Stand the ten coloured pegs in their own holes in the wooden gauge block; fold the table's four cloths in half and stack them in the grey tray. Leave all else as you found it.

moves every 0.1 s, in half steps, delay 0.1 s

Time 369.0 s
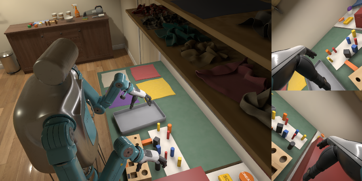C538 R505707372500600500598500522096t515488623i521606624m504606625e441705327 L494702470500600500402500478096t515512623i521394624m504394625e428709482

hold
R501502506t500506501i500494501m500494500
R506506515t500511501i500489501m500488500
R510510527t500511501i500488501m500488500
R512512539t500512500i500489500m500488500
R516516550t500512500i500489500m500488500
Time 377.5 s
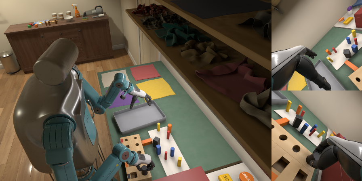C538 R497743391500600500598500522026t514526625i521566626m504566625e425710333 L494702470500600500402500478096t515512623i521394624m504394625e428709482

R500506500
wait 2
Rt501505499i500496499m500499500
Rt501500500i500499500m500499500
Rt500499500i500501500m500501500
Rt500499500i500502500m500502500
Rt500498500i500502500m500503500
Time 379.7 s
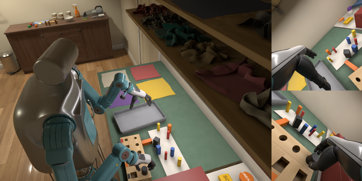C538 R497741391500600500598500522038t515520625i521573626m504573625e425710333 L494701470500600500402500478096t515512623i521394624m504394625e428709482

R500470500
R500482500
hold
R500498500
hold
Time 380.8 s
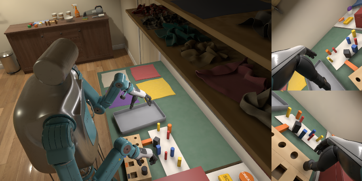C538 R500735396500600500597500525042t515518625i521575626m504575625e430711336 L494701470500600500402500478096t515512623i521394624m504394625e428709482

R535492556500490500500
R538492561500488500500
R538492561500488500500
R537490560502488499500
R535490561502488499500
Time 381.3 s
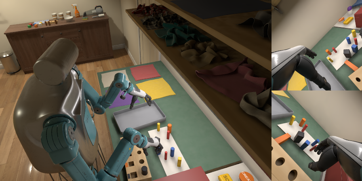C538 R509733411500600499594501534042t515518625i521575626m504575625e443712348 L494701470500600500402500478096t515512623i521394624m504394625e428709482

R536492562502488499500
R535498561500488500500e551480531
R529520546500492500500e544480510
R521542530500494500500
R509552513
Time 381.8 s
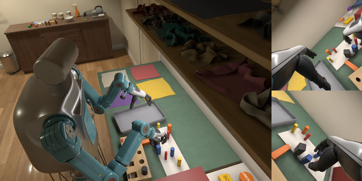C538 R517734425500600499590501543042t515518625i521575626m504575625e455708358 L494702470500600500402500478096t515512623i521394624m504394625e428709482

R503548505
R500540500
R499528498
R499514498
hold
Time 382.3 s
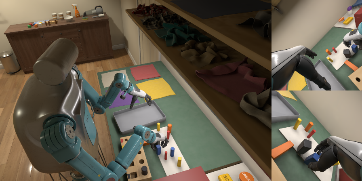C538 R518744426500600500590501544042t515518625i521575626m504575625e453709358 L494702470500600500402500478096t515512623i521394624m504394625e428709482

R500502500
hold
hold
Rt500506500i500493500m500495500
hold
Rt500506500i500493500m500495500
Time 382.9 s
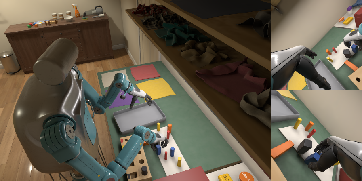C538 R518745426500600500590500544039t515519625i521573626m504574625e453709358 L494701470500600500402500478096t515512623i521394624m504394625e428709482

Rt500505500i500493500m500495500
Rt500505500i500493500m500495500
Rt500505500i500493500m500495500
Rt500502500m500495500
Rt500500499i500498499m500495500
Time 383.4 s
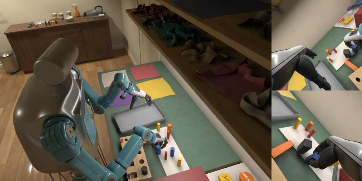C538 R518745426500600500590500544022t515527625i521563626m504566625e453709358 L494701470500600500402500478096t515512623i521394624m504394625e428709482

Rm500494500
Rm500494500
Rt501506499i500495499m500500499
Rt501511498i499493498m500500498
Rt501515497i499491498m501499498
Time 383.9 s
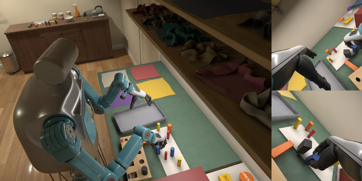C538 R518745426500600500590500544020t515525624i521561626m504560626e453709358 L494702470500600500402500478096t515512623i521394624m504394625e428709482

Rt501513497
Ri500491497m500497499
Rm500496499
hold
hold
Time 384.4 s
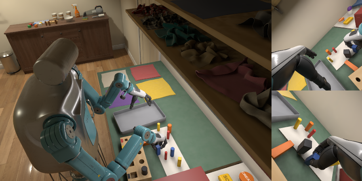C538 R518745426500600500590500544019t515528624i521561626m504562625e453709358 L494702470500600500402500478096t515512623i521394624m504394625e428709482

R500488500
R500476500
R500460500502502499500
R497450499500506500500
R483444498500508500500e512494500
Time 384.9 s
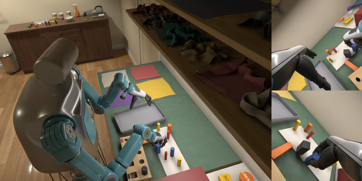C538 R518740426500600500590500544019t515528624i522560626m504562625e454709358 L494702470500600500402500478096t515512623i521394624m504394625e428709482

R466448496500510500500e505498493
R445468491500510500500e484508491
R429488491500510500500e463516491
R422500490500510500500
R419502489498510501500
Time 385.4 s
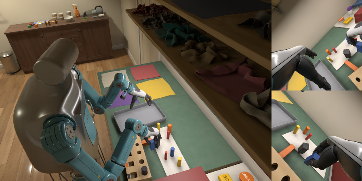C538 R507730424500600501593499536019t515528624i522560626m504562625e451710356 L494702470500600500402500478096t515512623i521394624m504394625e428709482

R421500488498510501500
R419500489500510500500
R419500489500510500500
R424502489499510503500
R433506491499508503500e460506490
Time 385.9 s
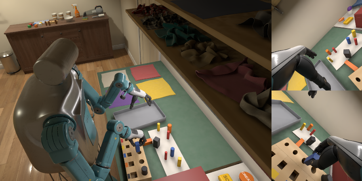C538 R486730421501600501596499527019t515528624i522560626m504562625e437714353 L494702470500600500402500478096t515512623i521394624m504394625e428709482

R449510494498506501500
R470518496
R490522499500502500500
R500516500
R500506500
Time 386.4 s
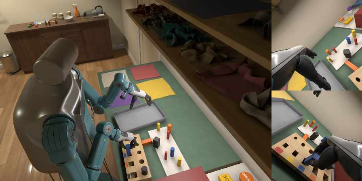C538 R475734420500600500598500522019t515528624i522560626m504562625e429715351 L494701470500600500402500478096t515512623i521394624m504394625e428709482

hold
hold
hold
R503504501
R503506501
R503506501
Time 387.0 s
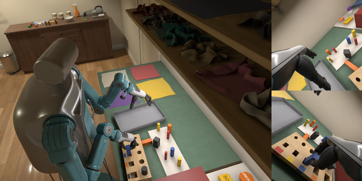C538 R475735420500600500598500522019t515528624i522560626m504562625e429715350 L494701470500600500402500478096t515512623i521394624m504394625e428709482

R501506502
R501506502
R500506500
R500506500
R500508500
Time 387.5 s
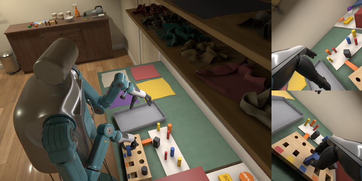C538 R475736420500600500598500522019t515528624i522560626m504562625e429715350 L494702470500600500402500478096t515512623i521394624m504394625e428709482

R500510500
R500514500
R500516500
R500518500t503512497m500496498
R500518500
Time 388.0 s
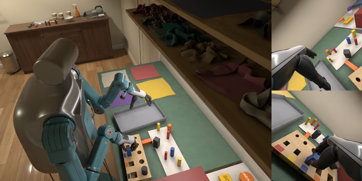C538 R476740420500600500598500522019t515528624i522560626m504562625e428715349 L494701470500600500402500478096t515512623i521394624m504394625e428709482

R500518500
R500516500
R500514500
hold
hold
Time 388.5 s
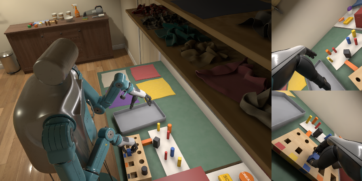C538 R476744420500600500598500522018t516528624i522561626m504561625e427715348 L494701470500600500402500478096t515512623i521394624m504394625e428709482

hold
Rt500506499i499496499m500499500
Rt500501500i500499500m500499500
Rt500499500i500501500m500501500
Rt500498500i500501500m500502500
Rt500498500i500502500m500503500
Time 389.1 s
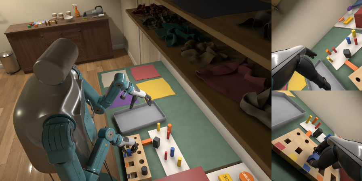C538 R476744420500600500598500522021t515526625i522562626m504562625e427715348 L494702470500600500402500478096t515512623i521394624m504394625e428709482

Rt501498500i500503500m500503500
Rt500496500i500509500m500506500
Rt500498500i500507499m500506500
hold
R500500500t500501500
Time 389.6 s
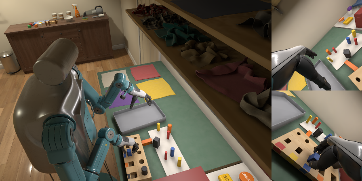C538 R476744420500600500598500522032t516522625i521570625m504569625e427715348 L494701470500600500402500478096t515512623i521394624m504394625e428709482

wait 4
R500496500
R500488500
R500476500
R500464500
R500464500e515500510
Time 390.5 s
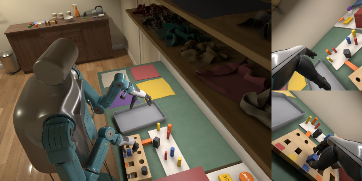C538 R476742420500600500598500522032t516523625i522571625m504570625e427715348 L494701470500600500402500478096t515512623i521394624m504394625e428709482

R500470500
R500482500
R500492500
hold
hold
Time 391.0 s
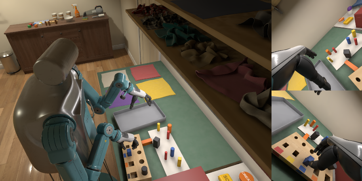C538 R475735420500600500598500522032t516523625i522571625m504570625e429715350 L494701470500600500402500478096t515512623i521394624m504394625e428709482

R509500504500496500500t499497500i500502500m500503500
R518498508500490500500t499492500i500508500m500508500
R530496513500486500500t500492500i500508500m500508500
R539496517500482500500t500494500
R549494523500476500500
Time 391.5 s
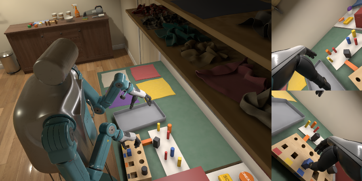C538 R479735422500600500596500528045t515517625i522577625m504577625e433715351 L494701470500600500402500478096t515512623i521394624m504394625e428709482

R556494527500470500500
R560492527500470500500
R560492527500470500500
R561492528500470500500
R561492528503468501500
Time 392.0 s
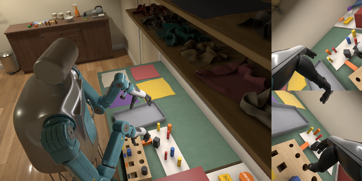C538 R493733428500600499586500551050t515514625i522579625m504579625e447711353 L494701470500600500402500478096t515512623i521394624m504394625e428709482

R561492528503468501500
R560494527500470500500
R558494528500470500500
R556498527502470499500
R545518521502478499500
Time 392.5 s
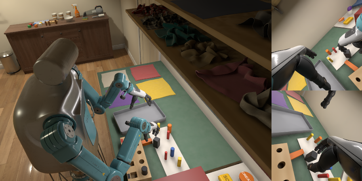C538 R509731436499600499568501573050t515514625i522579625m504579625e461705357 L494701470500600500402500478096t515512623i521394624m504394625e428709482

R531540515500486500500
R515552508500492500500
R505550502
R499542498
R499530498
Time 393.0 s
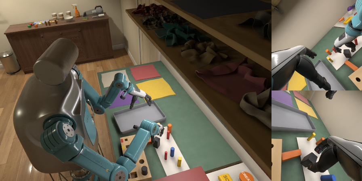C538 R516741439499600499558501581050t515514625i522579625m504579625e465702360 L494702470500600500402500478096t515512623i521394624m504394625e428709482

R500518500
hold
hold
hold
Rt500507500i500495500m500495500
hold
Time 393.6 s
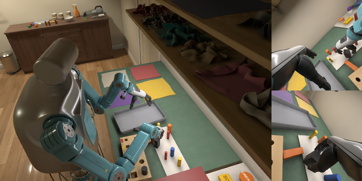C538 R516745439500600500559500581049t515515625i522579625m504579625e463703360 L494701470500600500402500478096t515512623i521394624m504394625e428709482

Rt500507500i500495500m500495500
Rt500505500i500496500m500495500
Rt500505500i500496500m500495500
Rt500505500i500496500m500495500
Rt500505500i500496500m500495500
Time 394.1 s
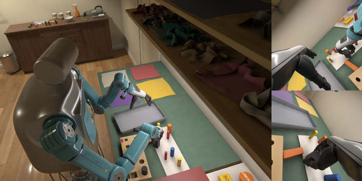C538 R516745439500600500559500581031t515524625i522571625m504570625e463703360 L494701470500600500402500478096t515512623i521394624m504394625e428709482

Rt500500499i500496500m500499500
Rt500503499i499500500m500499499
Rt500508498i499498499m500498499
Rt501512498i500496499m500496499
Rt501512498i500494499
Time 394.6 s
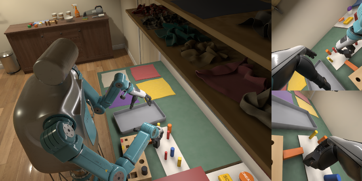C538 R516745439500600500559500581029t515526624i521569625m504569625e463703360 L494702470500600500402500478096t515512623i521394624m504394625e428709482

Rm500495499
hold
Rt500510497
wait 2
R500490500
R500478500
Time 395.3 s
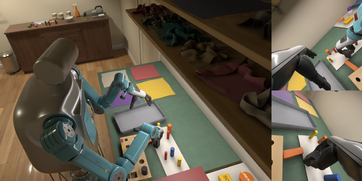C538 R516745439500600500559501581028t515527624i521569625m504569626e463703360 L494702470500600500402500478096t515512623i521394624m504394625e428709482

R500462500500504500500
R497452499500510500500
R491444491500518500500
R481446481500522500500
R467466464500522500500
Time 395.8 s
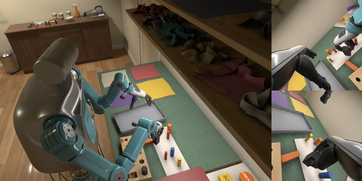C538 R515733438500600500566500575028t515527624i521569625m504569626e464703359 L494702470500600500402500478096t515512623i521394624m504394625e428709482

R455488451500522500500e467516456
R448500446500520500500
R445502446498520501500
R447502445498520501500
R448502446500520500500
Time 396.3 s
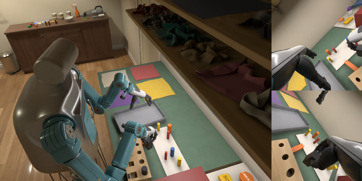C538 R503731425500600500579500561028t515527624i521569625m504569626e455707349 L494702470500600500402500478096t515512623i521394624m504394625e428709482

R448502446500520500500
R448502446498520501500
R448502446498520501500
R448502446498520501500
R452504444501522502500
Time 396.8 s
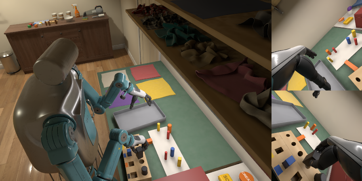C538 R489731411500600500589500546028t515527624i521569625m504569626e441709338 L494702470500600500402500478096t515512623i521394624m504394625e428709482

R459504441500522500500
R475504434498520501500
R491504430498520501500
R501504436500518500500
R504504448500514500500t499510498i500493498m501495498e484476458
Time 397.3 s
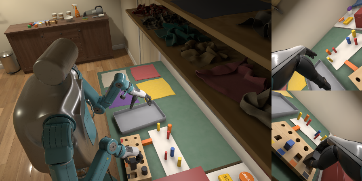C538 R482732394500600500596500528028t515527624i521569625m504569626e428706325 L494702470500600500402500478096t515512623i521394624m504394625e428709482

R505510468498510501500e492484473
R504516482e493492488
R501512493e494498494
hold
hold
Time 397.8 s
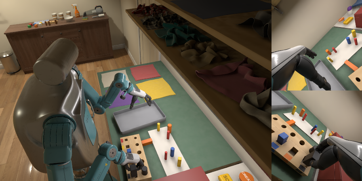C538 R483735387499600500597501522028t514526624i521568625m505569625e425702319 L494702470500600500402500478096t515512623i521394624m504394625e428709482

Rt501511497i500495499
hold
R500502500500502500500
R500504500
R498508501500502500500
R498508501500504500500
